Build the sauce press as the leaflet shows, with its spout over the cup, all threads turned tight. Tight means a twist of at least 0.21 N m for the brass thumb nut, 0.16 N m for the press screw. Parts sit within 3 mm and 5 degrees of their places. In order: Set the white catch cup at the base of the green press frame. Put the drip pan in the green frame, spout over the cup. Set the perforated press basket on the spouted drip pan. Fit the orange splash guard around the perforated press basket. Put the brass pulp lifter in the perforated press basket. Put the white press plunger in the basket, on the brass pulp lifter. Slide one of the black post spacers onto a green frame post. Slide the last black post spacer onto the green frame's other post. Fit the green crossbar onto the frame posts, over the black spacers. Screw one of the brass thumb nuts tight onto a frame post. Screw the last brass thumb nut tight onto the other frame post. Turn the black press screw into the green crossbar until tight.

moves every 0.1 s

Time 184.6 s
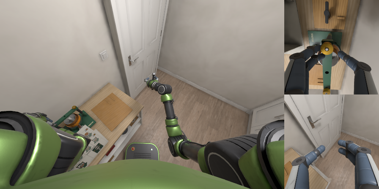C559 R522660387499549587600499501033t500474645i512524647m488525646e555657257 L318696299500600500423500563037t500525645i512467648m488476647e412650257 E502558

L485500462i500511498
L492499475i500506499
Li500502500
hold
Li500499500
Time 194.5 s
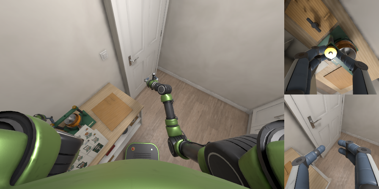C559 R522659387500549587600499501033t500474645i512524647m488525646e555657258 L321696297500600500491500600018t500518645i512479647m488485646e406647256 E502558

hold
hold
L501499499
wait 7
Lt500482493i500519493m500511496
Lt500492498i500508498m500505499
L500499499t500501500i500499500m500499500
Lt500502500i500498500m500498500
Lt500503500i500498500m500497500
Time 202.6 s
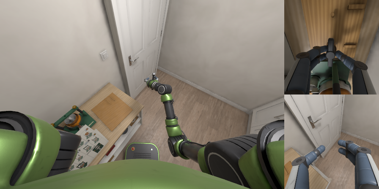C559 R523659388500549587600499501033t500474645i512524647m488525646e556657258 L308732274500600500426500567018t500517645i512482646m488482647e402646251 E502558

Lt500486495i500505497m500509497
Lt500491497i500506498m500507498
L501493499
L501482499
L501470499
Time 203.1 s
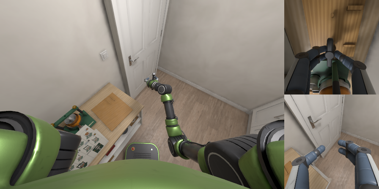C559 R523659388500549587600499501033t500474645i512524647m488525646e556657258 L308730274500600500426500567016t500514645i512482646m488481647e402646251 E502558

L501461500
L502454501
L502447503t500491497i500507498m500509497
L505441504t500490497i500508498m500510497
L507436505500500501500t500489496i500509497m500511496
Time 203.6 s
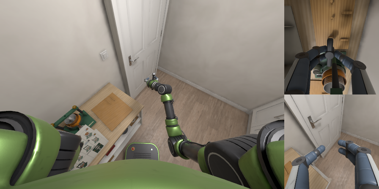C559 R523659388500549587600499501033t500474645i512524647m488525646e556657258 L309710275500600500426500567015t500514645i512482646m488482647e407649251 E502558

L508436508501500502500
L506441513502501504500
L501450523504504506500i500509497
L494462534505507508500
L495469544505510508500
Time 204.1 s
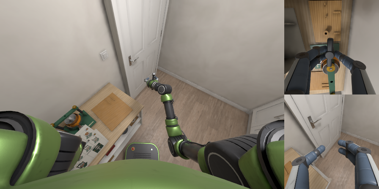C559 R522659388500549587600499501033t500474645i512524647m488525646e556657258 L309689284492600504430491571015t500514645i512482646m488482646e409650252 E502558

L502471552503511506500
L517471552501510504500
L534472548499509501500
L547475541498509499500
L556480536496509496500
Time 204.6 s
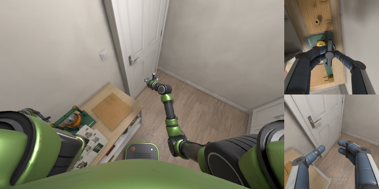C559 R523659387500549587600499501033t500474645i512524647m488525646e556657257 L319678304489599506441489580015t500514645i512482646m488482646e412650257 E502558

L555486533496509493500
L548494533495509491500
L535503529496507492500
L521512521497505494500
L511514511
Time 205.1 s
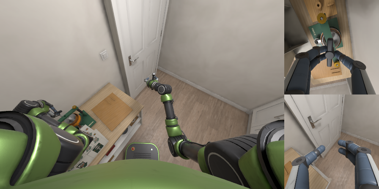C559 R522659387500549587600499501033t500474645i512524647m488525646e556657257 L334679316499600500449499586015t500514645i512482646m488482646e416651262 E502558

L505510504
L503504500500501499500
hold
hold
hold
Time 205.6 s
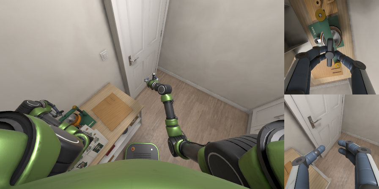C559 R522659387500549587600499501033t500474645i512524647m488525646e556657258 L335681317500600500450500586015t500514645i512482646m488482646e416651262 E502558

L501501501500500499500
L501503502499500498500
L501506502
L501508500
L502510499
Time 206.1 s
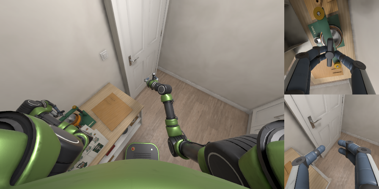C559 R522659387500549587600499501033t500474645i512524647m488525646e556657257 L335683317502600499450502586015t500514645i512482646m488482646e416651263 E502558

L502511499
L502512499
L501511499
L501507499
hold
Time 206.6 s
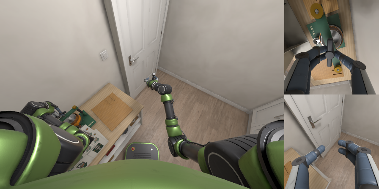C559 R522659387500549587600499501033t500474645i512524647m488525646e556657258 L335688317502600499450502586015t500514645i512482646m488482646e417651262 E502558

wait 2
L501500499t500495498i500505498m500506498
Lt500499500i500500501m500500501
Lt500502500i500498500m500498500
Lt500503500i500497500m500497500
Lt500504500i500496500m500496500
Lt500511500i500492500m500492500
Lt500518500i500484500m500485500
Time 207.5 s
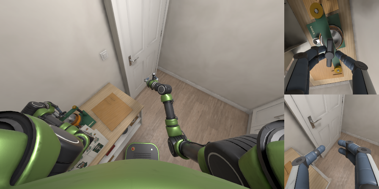C559 R522659387500549587600499501033t500474645i512524647m488525646e556657258 L335688317502600499450502586026t500520645i512477646m488477647e417651262 E502558

Lt500524500i500478500m500478500
Li500484500m500484500
Lt500511500
hold
Lt500502500
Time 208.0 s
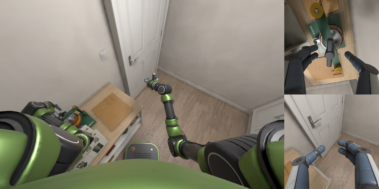C559 R522659387500549587600499501033t500474645i512524647m488525646e556657258 L335688317502600499450502586069t500543645i512457646m488457647e417651262 E502558

L502497497498500499500
L505495493495499498500
L514494492493499497500
L527495495
L536497492
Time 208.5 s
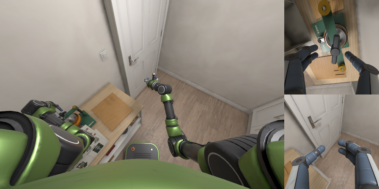C559 R523659387500549587600499501033t500474645i512524647m488525646e556657257 L341687316505600493449509586070t500544645i512457646m488457647e418651262 E502558

L539499483499500500500
L530499471
L516500461
L498500458
L481500463t500498500
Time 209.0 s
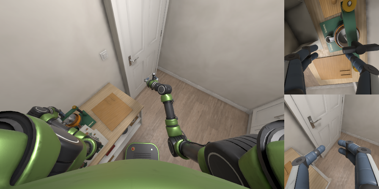C559 R522659387500549587600499501033t500474645i512524647m488525646e555657257 L348687304504600493449509586071t500546645i512457646m488457647e428655255 E502558

L468500476
L460500492t500498500
L462500510
L470500527
L486500537
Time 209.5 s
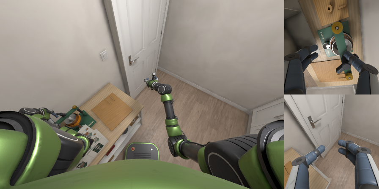C559 R522659388500549587600499501033t500474645i512524647m488525646e556657258 L334687305505600492449509586068t500542645i512457646m488457647e418652259 E502558

L504500541
L522499534t500502500
L535499522
L541499504t500503500
L541500486
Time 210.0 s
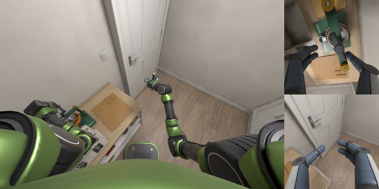C559 R523659387500549587600499501033t500474645i512524647m488525646e556657257 L344687315505600492449509585071t500545645i512457646m488457647e420652261 E502558

L531500472t500501501
L517500461
L498500459t500498500
L481500463t500496500
L467500476
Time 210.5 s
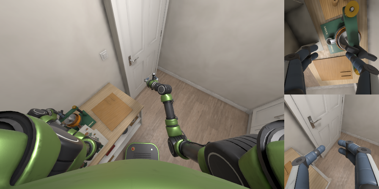C559 R522659387499549587600499501033t500474645i512524647m488525646e555657258 L345688301505600493449509586071t500545646i512457646m488457647e427655255 E502558

L460500492t500497500
L462501510t500498500
L470500527
L486500537t500501500
L504499540
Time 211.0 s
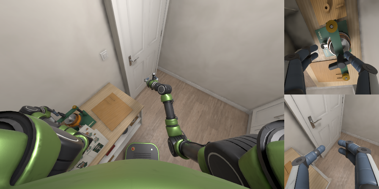C559 R522659388500549587600499501033t500474645i512524647m488525646e556657258 L334688308505600492449509586067t500541646i512457646m488457647e416651260 E502558

L521499534t500503500
L535499522
L541499505
L541500487t500502499
L531500472
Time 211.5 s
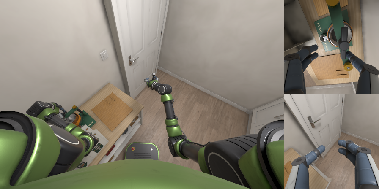C559 R522659387500549587600499501033t500474645i512524647m488525646e556657257 L346689313504600492449509586072t500546645i512457646m488457647e423654260 E502558

L517500460
L499500458t500498500
L481500463t500497500
L468500476t500496500
L459500492
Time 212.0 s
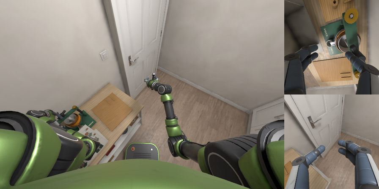C559 R522659388499549587600499501033t500474645i512524647m488525646e555657258 L342689300505600493449509586070t500544645i512457646m488457647e426655255 E502558

L461500510t500498501
L470500527
L486500537
L504500540t500502500
L522499534
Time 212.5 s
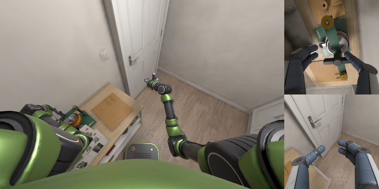C559 R523659388500549587600499501033t500474645i512524647m488525646e556657258 L335690311505600492449510586068t500542646i512457646m488457647e416651261 E502558

L536499522t500503500
L541499505
L541500487t500502500
L531500472
L517500461
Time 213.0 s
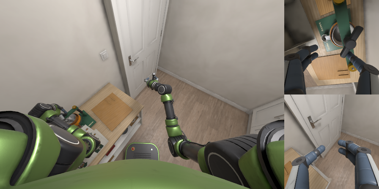C559 R522659387500549587600499501033t500474645i512524647m488525646e556657257 L348690310504600492449509586073t500547646i512457646m488457647e426655258 E502558

L498500459t500498500
L481500463
L468500476t500497500
L460500492t500497500
L461500510
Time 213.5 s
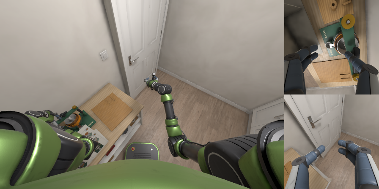C559 R522659388499549587600499501033t500474645i512524647m488525646e555657258 L339690300505600492449509586068t500543646i512457646m488457647e423654256 E502558

L469500526
L486500536
L504500540t500502500
L522499534
L535499523t500503500
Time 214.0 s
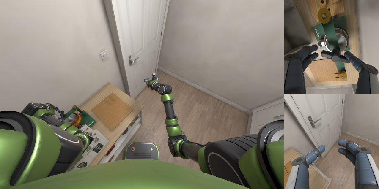C559 R523659387500549587600499501033t500474645i512524647m488525646e556657257 L337690314505600492449509586069t500543646i512457646m488457647e417651262 E502558

L541499505
L541500487
L531500472
L517500461
L499500459
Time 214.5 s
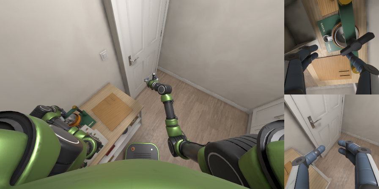C559 R522659387500549587600499501033t500474645i512524647m488525646e555657257 L349691307504600493449509586072t500546646i512457646m488457647e428655256 E502558

L481500463t500498499
L468500475t500497499
L460500491
L462500510
L469500526t500500501
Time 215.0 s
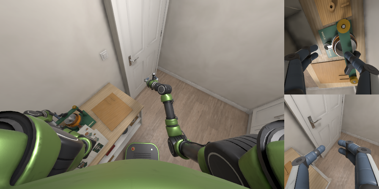C559 R522659388499549587600499501033t500474645i512524647m488525646e556657258 L336691302505600492449509586068t500542645i512457646m488457647e421653257 E502558

L485500537
L503500540t500502501
L513499534
L513499520t500502500
L508498509t500502500
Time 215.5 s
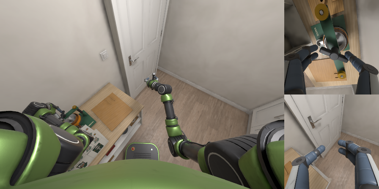C559 R523659387500549587600499501033t500474645i512524647m488525646e556657257 L336691315505600492449509586070t500544646i512457646m488457647e417651262 E502558

hold
hold
hold
hold
L504499499
L506498498500501500500
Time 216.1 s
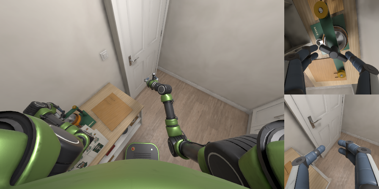C559 R522659387500549587600499501033t500474645i512524647m488525646e556657258 L337691315505600492449509586071t500545646i512457646m488457647e417651263 E502558

L508498499
L508499499t500499500
L508499500
L507499500
L507499500t500498500
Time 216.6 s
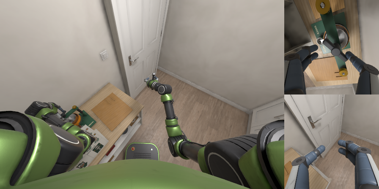C559 R522659387500549587600499501033t500474645i512524647m488525646e556657258 L339691315505600492450509586071t500546646i512457646m488457647e419652262 E502558

L507499500
L508499500t500498500
L508499500t500498500
L508499499
L508499499
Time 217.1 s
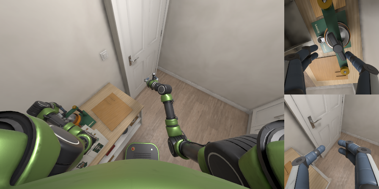C559 R522659387500549587600499501033t500474645i512524647m488525646e556657258 L342691316505600492450509586070t500544646i512457646m488457647e421653261 E502558

L507499498
L507499498
L507498497
L508498497t500498499
L508499496
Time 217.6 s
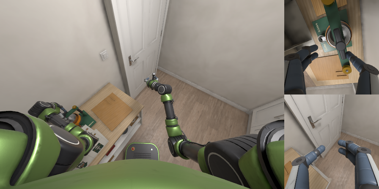C559 R523659387500549587600499501033t500474645i512524647m488525646e556657257 L344691315505600492449509586071t500546645i512457646m488457647e423653261 E502558

L508499496
L508499495t500496500
L508499495t500495500
L508499495t500494500
L508499494t500493500
